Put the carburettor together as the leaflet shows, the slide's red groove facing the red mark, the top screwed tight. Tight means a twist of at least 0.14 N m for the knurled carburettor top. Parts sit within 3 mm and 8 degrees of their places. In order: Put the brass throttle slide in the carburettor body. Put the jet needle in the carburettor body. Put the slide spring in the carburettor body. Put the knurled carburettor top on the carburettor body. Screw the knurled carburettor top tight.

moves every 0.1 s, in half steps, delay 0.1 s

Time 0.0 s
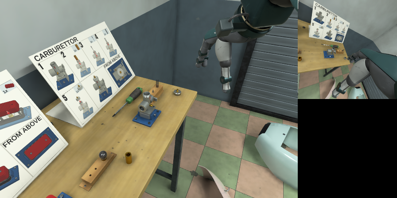C538 R536564354499600500474500597096t515488623i521606624m504606625e570531244

hold
Rm500498500
Ri498500500m500481499
Ri496500500m500456485
Ri495500500m501445462
Rm502459456
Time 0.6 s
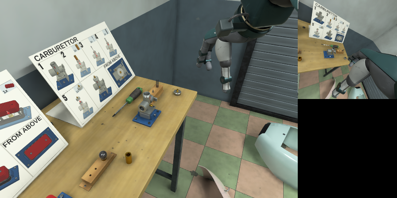C538 R536564354499600499474500597086t515488623i518605624m504572617e570531244

Ri498500500m502483469
hold
Rm500499494
Rm500500496
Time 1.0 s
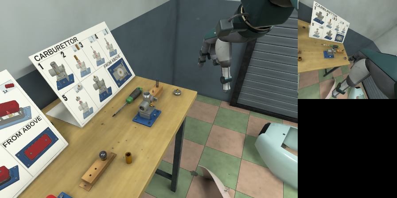C538 R536564354499600500474500597072t515488623i516605624m506544578e570531244

Rm500500497 B505500500
B517500500
B532500500
B545500500
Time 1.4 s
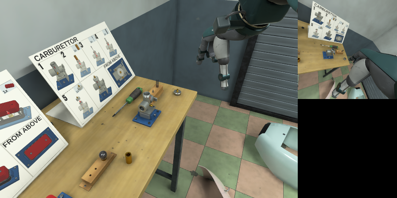C538 R535564358499600500474500597072t515488623i516605624m506544575e570531247

B553500500
B554500500
B549500500
B538500500
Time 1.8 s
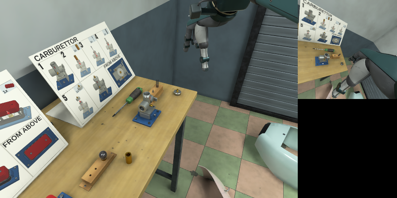C538 R528564383499600499474501597072t515488623i516605624m506544575e563531272

B523500499
hold
hold
hold
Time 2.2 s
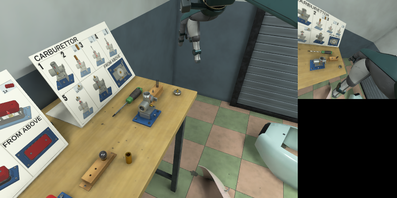C538 R527564388499600499475500597072t515488623i516605624m506544575e561531278

hold
R486512496501492498500t500503501i500497501
R468524487503484495500t500512501i500489501
R445542479507474493500i500489501
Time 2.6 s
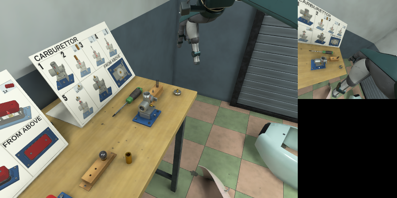C538 R525566387501600500471500596069t515489624i516603624m506544575e562531277

R427560473509464489500t500512500i500487500
R416570461510458488500t500511500i500487500
R408576451513454487500t500513500i500487500
R408578439515452488500t500513500i500487500
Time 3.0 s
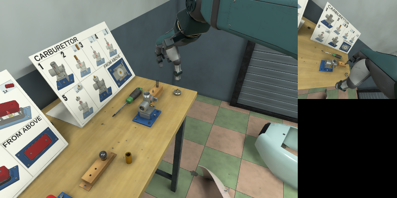C538 R511579381508599508446497584044t515506624i516585625m506544575e562531274

R412580433515452488500t500511500i500488500
R418580424515452488500t500510500i500495500
R422580418515452488500t500507500i500496500
R431578411515454491500t500506499i500491499m500500499
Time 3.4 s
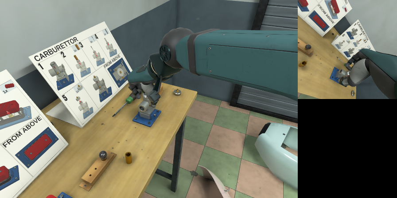C538 R494595368512597523420496560024t515519624i516574625m506544575e564531271

R439580409517454492500t500502500i499498500
R455584424513464494500t501509498i501491498m500500499
R469586447508476495500t500499500i500503500m500500501
R482572469504486498500m500500501
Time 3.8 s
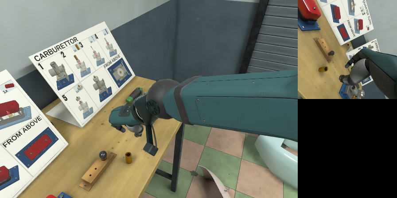C538 R484613353509593537406496534014t516526623i516566624m506544574e566531269

R491552485i499505501
R496526495
R497510498
hold
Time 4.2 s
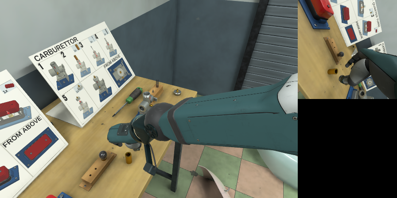C538 R482622350508592538405496530020t515522624i515571625m506544574e563531272

hold
R500514500
R500530500
R500540500
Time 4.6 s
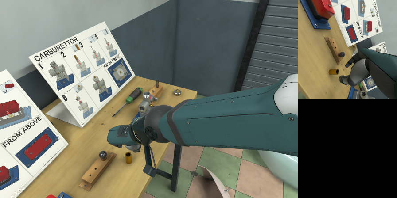C538 R482624350508592538405496530020t515522624i515571625m506544574e562531272

R501542498
R499540497
R498534499
R500520500
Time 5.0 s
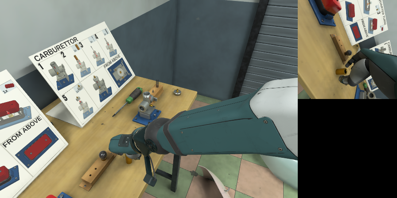C538 R482633350508592538405496530020t515522624i515571625m506544574e558531276

hold
hold
R500500500
Rt500504500i500496500
hold
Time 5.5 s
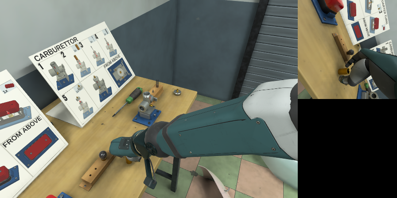C538 R482635350508592538405496530020t515522624i515571625m506544574e557531277

Rt500504500i500496500
Rt500503500i500496500
Rt500503500i500496500
Rt500503500i500495500
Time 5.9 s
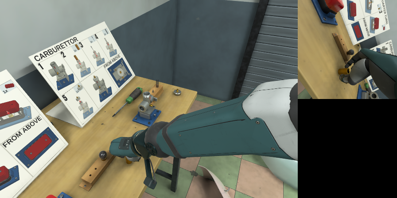C538 R482635350508592538405496530014t515527624i515567625m506544574e557531277

Rt500503500i500495500
Rt500503500i500495500
R500500500497504501500t500503500i500497500
R501500503487516506500t500501500i500497499
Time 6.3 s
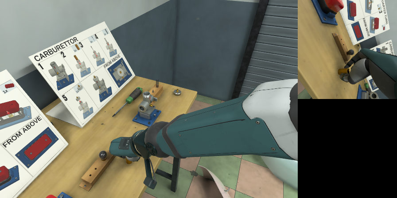C538 R482634350508592538405496530008t515530624i515562626m506544574e557531277

R501502506475530510500t500505499i501493498m500500498
R500502507466544516500t501509497i502490496m500500497
R502502508464552522500t501510497m500500497
R505502508470548521500t501511497i501491497m500500497
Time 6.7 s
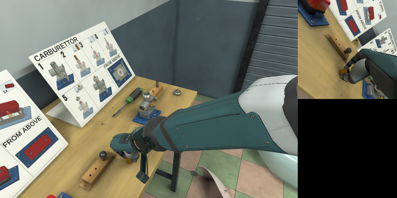C538 R482635350507598520413496549007t515530624i516560625m506544573e556531278

R504502505477540518500m500500497
R503502502487524513500m500500497
Rt502510498m500500497
hold
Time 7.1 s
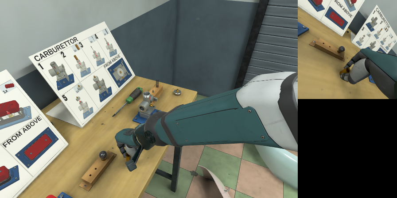C538 R482635350497600502432496573006t514531624i516560625m506544569e555531279

Rm500500497
R502502501500502500500
R502502501494510506500m500500497
R503502502491520511500
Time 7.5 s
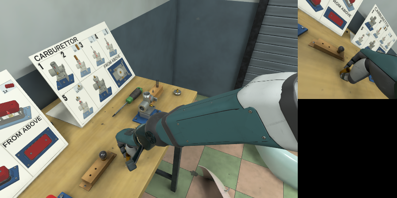C538 R482635350496600502432496574006t515531624i516560625m507544566e556531279

R503502502489524514500m500501498
R503502502490522515500
R502502501495514508500
R502502501
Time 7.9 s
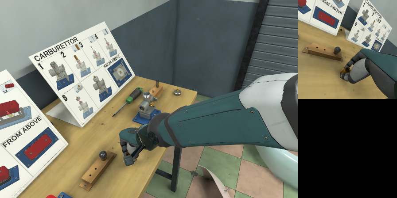C538 R482635350486599496445496584006t515531624i516560625m507545564e556531279

hold
hold
R500502500500500500500t501507498i501493498m500500499
Rt500502499i500498499m500500499
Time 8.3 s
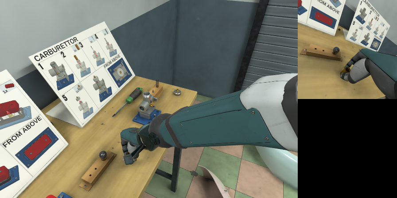C538 R482635350485599495447496585006t515531624i516560625m507545563e556531279

Rt500499500i500501500m500500501
R500500500501496498500t500497500i500503500m500500501
R498494499509482489500t500495500i500505500
R498488499516466479500t500494500i500507500m500499505
R498486496519460477500t500496500m500500504
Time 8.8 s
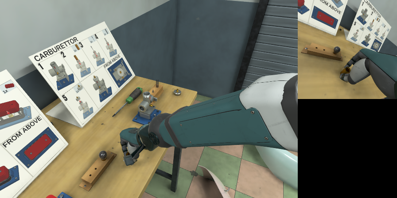C538 R482635350488599497443496582011t515528624i516564625m507545564e556531279

R498486496520460480500t500499500i500503500m500499506
R499490497513474487500m500500505
Rm500499505
hold
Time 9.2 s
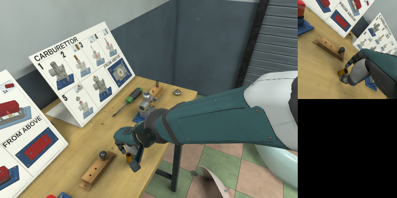C538 R483632350502600509423496564017t515525624i516569625m507544570e557531278

hold
Rt500504500i500497500m499500502
hold
Rt500504500i500497500m500500501
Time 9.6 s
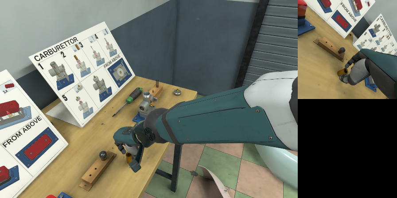C538 R483632350503600509423496563013t515528624i516567625m506543574e557531278

Rt500503500i500497500
Rt500503500i500497500
Rt500503500i500497500
Rt500503500i500496500
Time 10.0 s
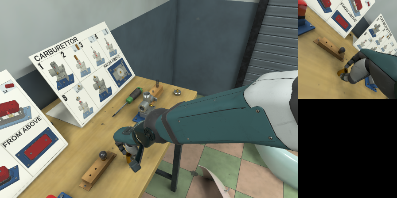C538 R483632350503600509423496564008t515531624i516564625m506543574e557531278

R500498500t500499500
R502482501500500500500t500502499i500499499
R501462506t500506498i500496498m500500498
R506438520500504500500t501511497i501493497m500500497
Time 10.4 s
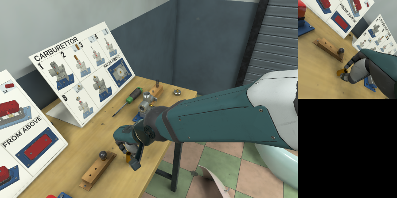C538 R483630350503600509423496564007t515531624i516563625m507543574e557531277

R510422540500508500500i501492498m500500497
R516412565500514500500m500500497
R521412582500516500500m500500497
R524422596500518500500i501492498m500500497
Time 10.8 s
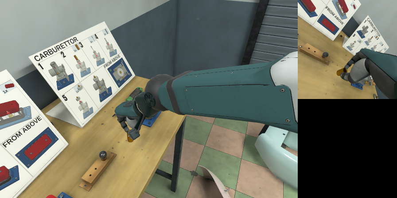C538 R485613360503600509428496569005t515533624i516562625m507544571e560531275

R529436604500518500500m500500497
R531456612500518500500
R532476615502518501500i501491498m500500497
R532494610502516501500
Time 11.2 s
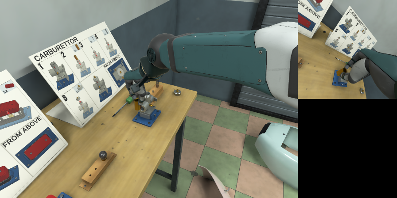C538 R491600385505600508439496579005t515533624i515562625m507544567e554533286

R531504600503514499500m500500497
R525508577503510499500
R517508551502506501500
R510502525502504501500m500501498
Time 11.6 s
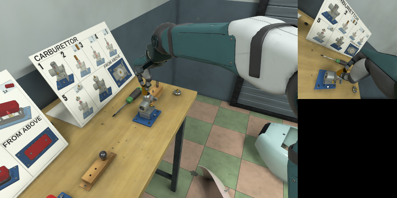C538 R495601401505600508446496584005t515533624i515562625m507544564e551535296

R505502510
hold
hold
R501502498505494496500
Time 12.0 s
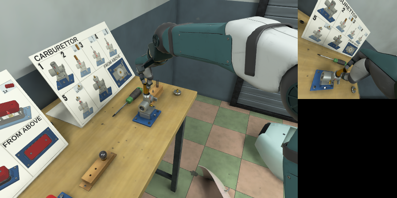C538 R496602403505600508447496584006t515533624i515562625m507545562e550536298

R499506497509488494500
R499512497507488493500
R499518497
R498520499501498498500
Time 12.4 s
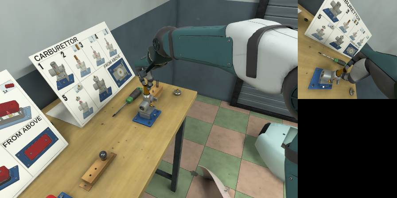C538 R496604403508599513441495580006t515533624i515562625m507545562e550536297

R500520500
R500520500
R500518500
R500512500
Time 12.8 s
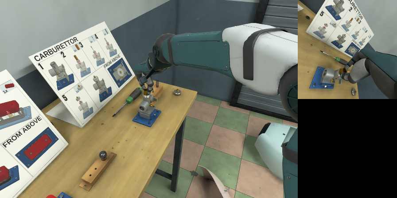C538 R496608403509599513440494580006t515533624i515562625m507545562e550536298

hold
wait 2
Rt500504499i501496499
Rt499500500i500499500
Rt500498500i500502500
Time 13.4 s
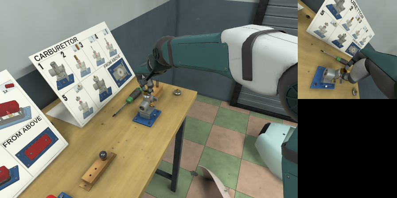C538 R496609403508599513440494580007t515532624i515562625m507545562e550536298

R500496500t501496500i500504500
R503486507t501497500
R504480519500502500500t500498500m500499503
R511492547499508502500t500498500m500499507
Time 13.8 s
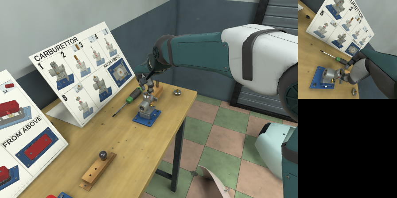C538 R496608404509599513440494580012t516529624i515566625m507545562e550536298

R517508575495514504500i500501500m500498507
R523518595495518504500m499500506
R522524599497518505500m499500505
R521538587498514503500m500501504
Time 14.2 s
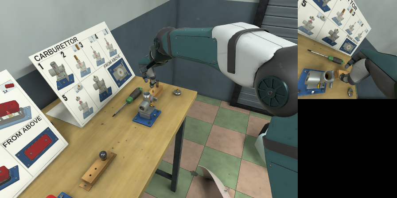C538 R499608418508599510448496585013t516527624i515567625m507543570e547542309

R518550566498510503500m500500502
R510548537501506503500m500500502
R505540515m500500501
R503522502
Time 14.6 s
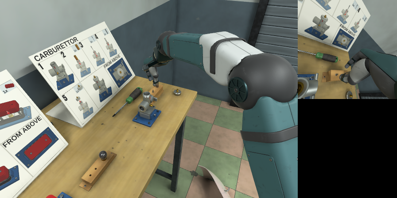C538 R502618432506600507456496590013t516527624i515568626m506543574e544551322

hold
R503500499500500500500
hold
R500502500
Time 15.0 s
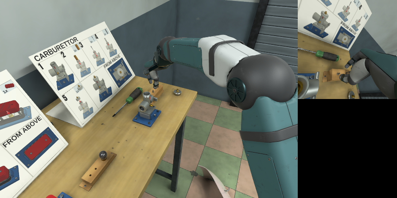C538 R502620432506600508456496590013t516527624i515568625m506543574e545551322

R498514499
R498526499
R499534502
R500532500
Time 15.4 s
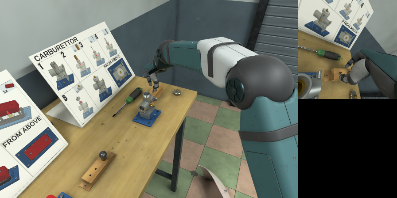C538 R502625432506600507456496590013t516527624i515568625m506543574e544552323

R500520500
hold
hold
Rt500503501i500495500
hold
